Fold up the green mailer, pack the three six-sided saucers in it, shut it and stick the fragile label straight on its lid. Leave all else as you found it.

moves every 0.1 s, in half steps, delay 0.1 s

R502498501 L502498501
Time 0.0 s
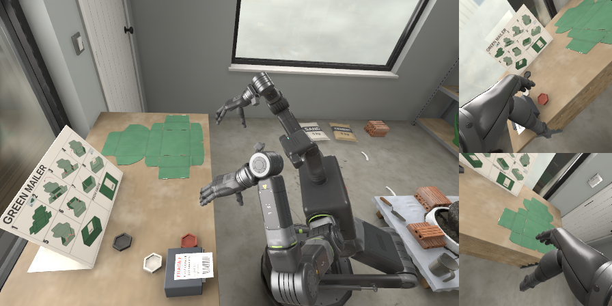C541 R521651468500600500401500514096t515488623i521606624m504606625r487607622l472604602e581649518 L514657368500600500599500486096t515512623i521394624m504394625r487393622l472396602e561657307

R504494500 L504494500
R505486498e499494497 L504484500e494496503
R507474499501500503500e499484497 L507474499501500503500e493490505
R509464500e504474498 L509466500e497480505
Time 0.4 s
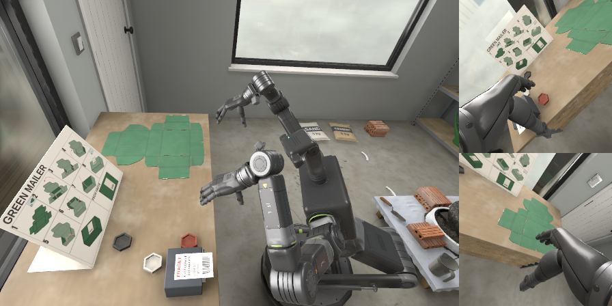C541 R522648468500600500401500514096t515488623i521606624m504606625r487607622l472604602e582647518 L515654368500600500599500486096t515512623i521394624m504394625r487393622l472396602e561656308

R509462500e508466498 L507462499e500472504
R504456500e512456495 L504454500e503462506
R503448499499500502500e513450493 L503448502499500502500e505456507
R503444499e512448491 L503444502e506454510
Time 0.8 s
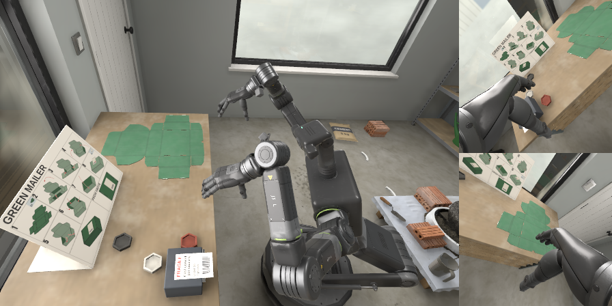C541 R523640468499600500401499514096t515488623i521606624m504606625r487607622l472604602e584640517 L516646367499600500599501486096t515512623i521394624m504394625r487393622l472396602e561650308

R502444501e513448489 L502444501e507452511
R502456501e511456493 L500454500e509458505
R502458501e511456493 L502456501e510460503
R502454501e514452492 L502454501e510458506
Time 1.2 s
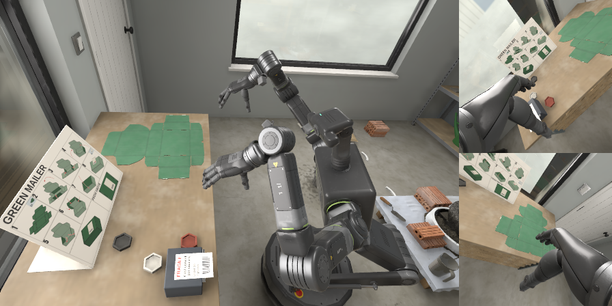C541 R523630468499600500401499514096t515488623i521606624m504606625r487607622l472604602e587629515 L516635367499600500599501486096t515512623i521394624m504394625r487393622l472396602e563640310

R502458501e513456493 L504460500e510462503
R502460501e510458494 L503462499e510462503
R502458501e511454493 L500456500e511458504
R502456501e513454493 L502456501e511458504
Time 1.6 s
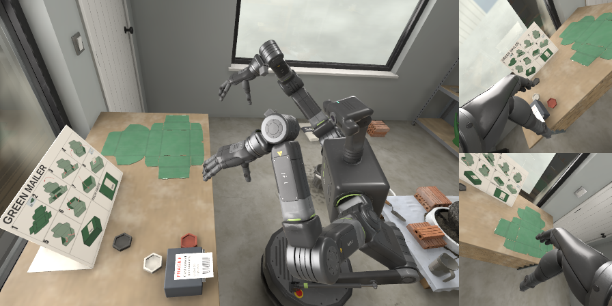C541 R523621468499600500401499514096t515488623i521606624m504606625r487607622l472604602e590619514 L516626367499600500599501486096t515512623i521394624m504394625r487393622l472396602e566632311

R502456501e511454493 L502456501e510458506
R502454501e512452491 L501454503e510456506
R502458501e510456490 L501456503e509458508
R500464500e508462491 L500464500e508466507
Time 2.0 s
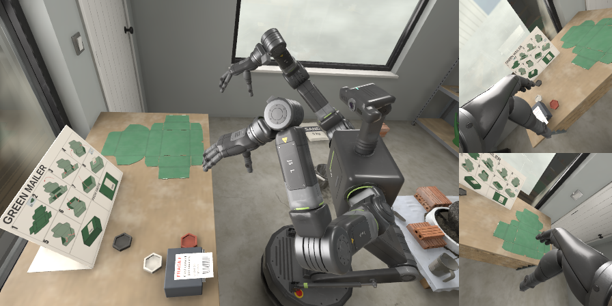C541 R523611468499600500401499514096t515488623i521606624m504606625r487607622l472604602e593609512 L516617368499600500599501486096t515512623i521394624m504394625r487393622l472396602e568622312

R500466500e507464492 L500466500e507468504
R502460501e507460492 L502460501e508464507
R503458502500500500500e509458492 L503456499e508462507
R502462501e508460493 L502460501500500500500e506464506
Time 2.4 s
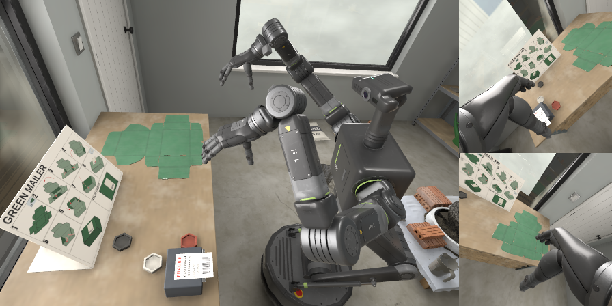C541 R523603468499600500401499514096t515488623i521606624m504606625r487607622l472604602e595598510 L516608367499600500599501486096t515512623i521394624m504394625r487393622l472396602e570612313

R502462501e507460492 L502462501e506464506
R499458502e508458491 L501458503e507460508
R500462500e507460492 L500462500e506464506
R502460501e507458492 L502460501e505464507
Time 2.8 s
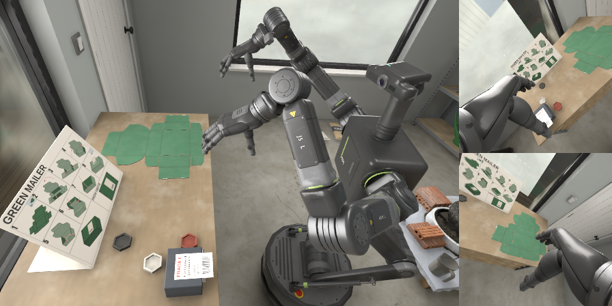C541 R522596468499600500401499514096t515488623i521606624m504606625r487607622l472604602e596592509 L515601368499600500599501486096t515512623i521394624m504394625r487393622l472396602e571606314

R502460501e507460492 L502460501500500500500e505464507
R502464501500500500500e504464493 L502464501e502466508
R502464501e504462493 L500462500e502466508
R500460500e504460493 L500460500e502464508
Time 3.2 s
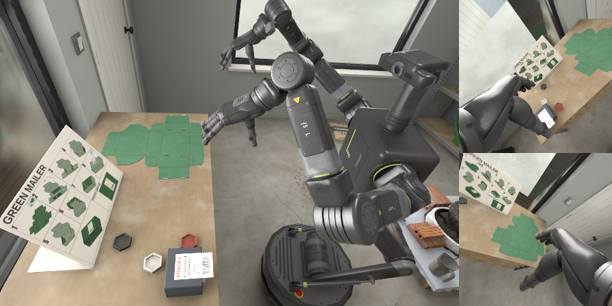C541 R522587468499600500401499514096t515488623i521606624m504606625r487607622l472604602e598582507 L515593368500600500599500486096t515512623i521394624m504394625r487393622l472396602e573597316

R500460500e504458493 L502458501500500500500e502464508
R502456501500500500500e504456493 L502458501e501462510
R502456501e502456492 L501458503e501464510
R499462502e503460495 L501460503500500500500e500466509
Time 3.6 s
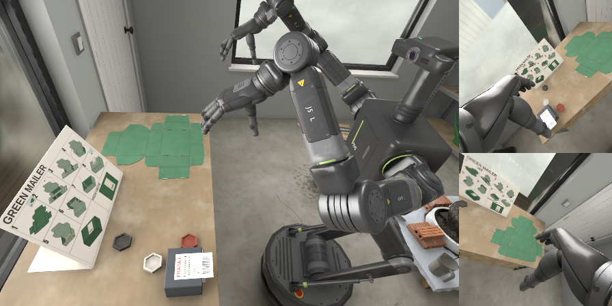C541 R522579468500600500401500514096t515488623i521606624m504606625r487607622l472604602e599572506 L515584368500600500599500486096t515512623i521394624m504394625r487393622l472396602e573589318

R499468502500500500500e503464499 L500468500e499472506
R502474501e502470501 L500474500e497480505
R502482501e500482500 L502484501e496490507
Le493502508
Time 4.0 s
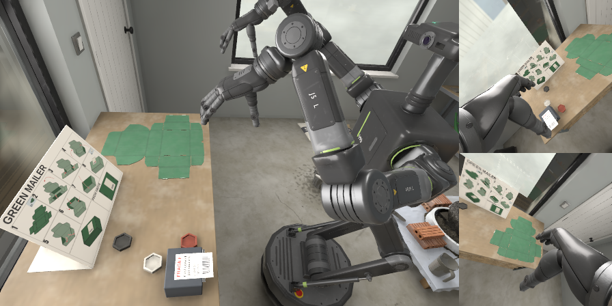C541 R521574468500600500401500514096t515488623i521606624m504606625r487607622l472604602e600566506 L514579368500600500599500486096t515512623i521394624m504394625r487393622l472396602e573585319

hold
L503494502500500500500
hold
R504496500
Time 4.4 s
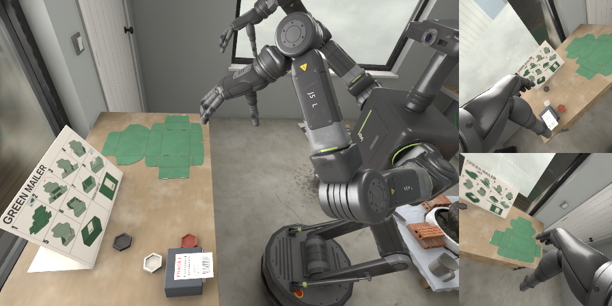C541 R521574468500600500401500514096t515488623i521606624m504606625r487607622l472604602e600566506 L514579368500600500599500486096t515512623i521394624m504394625r487393622l472396602e572585320

hold
B501498501
B505492503
B510485505
B515477507
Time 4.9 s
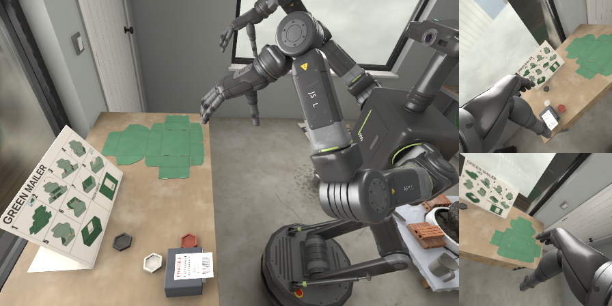C541 R521573468500600501401500513096t515488623i521606624m504606625r487607622l472604602e597566509 L514579368500600501599500487096t515512623i521394624m504394625r487393622l472396602e571585322

R498502512498500499500 B519470509
B523463512
B527458514
B529454515
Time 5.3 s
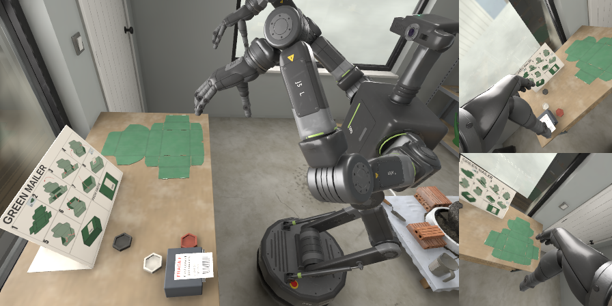C541 R511574480500600500401500510096t515488623i521606624m504606625r487607622l472604602e587566523 L508579380500600500599500490096t515512623i521394624m504394625r487393622l472396602e567585336

B533449517
B535446518
B537443519
B538441519
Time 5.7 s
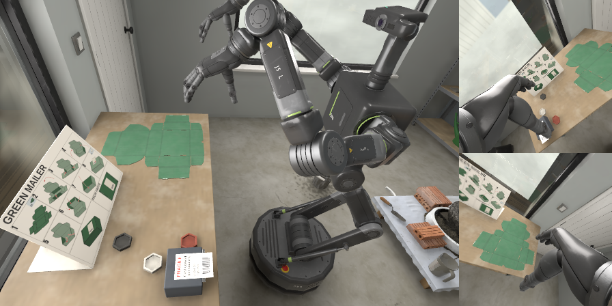C541 R497573496500600500400500505096t515488623i521606624m504606625r487607622l472604602e569566543 L499579395500600500600500495096t515512623i521394624m504394625r487393622l472396602e559585356

B539440519
B539440519
B538441519
B537442519
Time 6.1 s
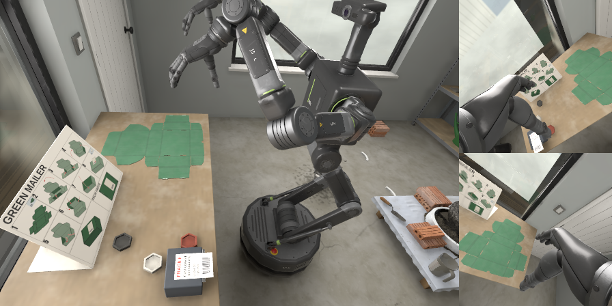C541 R479574515500600500400500499096t515488623i521606624m504606625r487607622l472604602e548566566 L486579415500600500600500501096t515512623i521394624m504394625r487393622l472396602e549585378

B536445518
B533449517
B530454515
B527458514
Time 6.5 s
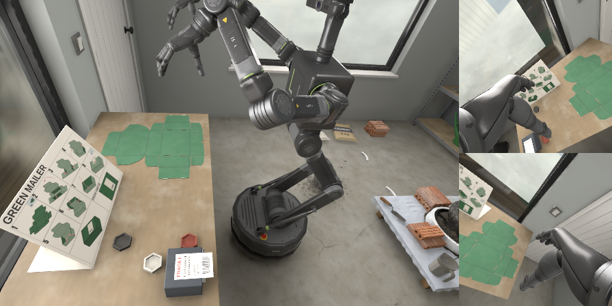C541 R463574529500600500400500495096t515488623i521606624m504606625r487607622l472604602e533566580 L475579429500600500600500505096t515512623i521394624m504394625r487393622l472396602e542585392

B523464512
B518471510
B514477507
L506498494 B510484505
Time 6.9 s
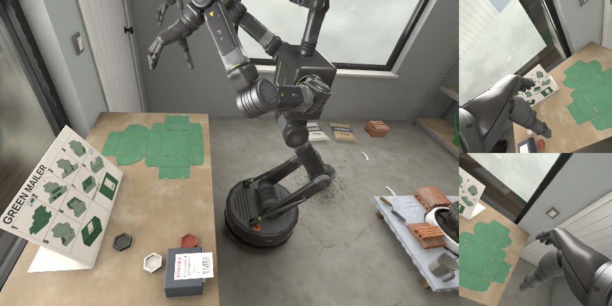C541 R450574540500600500400500491096t515488623i521606624m504606625r487607622l472604602e517566595 L466579441500600500600500509096t515512623i521394624m504394625r487393622l472396602e534585407

B506492503
hold
hold
hold
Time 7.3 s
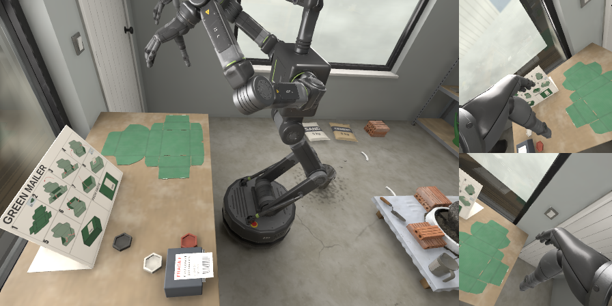C541 R448574541500600500400500490096t515488623i521606624m504606625r487607622l472604602e515566596 L464579442500600500599500510096t515512623i521394624m504394625r487393622l472396602e532585408

hold
hold
hold
hold
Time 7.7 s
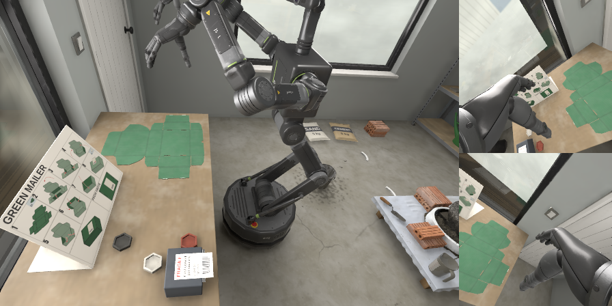C541 R448573541500600500400500490096t515488623i521606624m504606625r487607622l472604602e515566596 L465579442500600500599500510096t515512623i521394624m504394625r487393622l472396602e532585409

hold
hold
hold
R503500499498500499500
